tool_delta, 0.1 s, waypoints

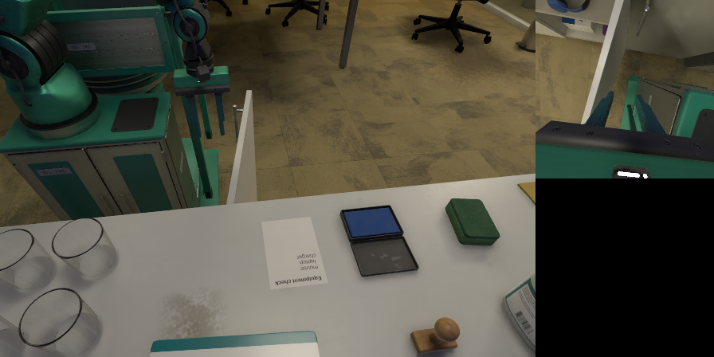R -158 527 670, 1 100 -9, -99 0 -14, 52. Camera 1271, 0 73 68, 100 1 0

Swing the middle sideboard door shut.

R495490570500501500500
